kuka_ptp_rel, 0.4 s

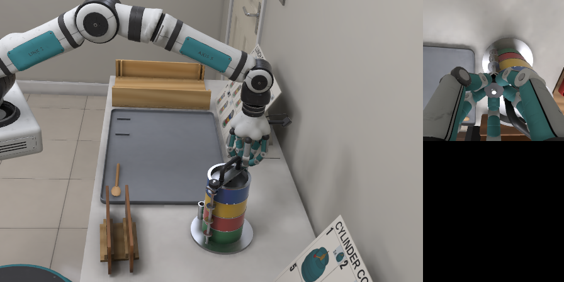R joints 32 50 60 0 69 132, 647 -363 219, 0 0 -100, -96 -28 0, 20, tips 0 -17 145, 17 -5 146, 13 14 146, -10 15 146, -16 -6 146. Torso joints 697. Base. Camera -69 -1286 997, 46 71 -53, 87 -49 9

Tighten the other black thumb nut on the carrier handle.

PTP_REL {A1 -0.07, A2 0.17, A3 -0.25, A4 -0.03, A5 0.23, A6 0.69}
GRIP(7.4)
SET_thumb({thumb_x -1.0, thumb_y -25.9, thumb_z 17.7})
SET_index({index_x 35.0, index_y -13.3, index_z 29.9})
SET_middle({middle_x 28.2, middle_y 27.6, middle_z 31.1})
SET_ring({ring_x -18.9, ring_y 32.7, ring_z 31.1})
SET_little({little_x -34.1, little_y -11.7, little_z 28.1})
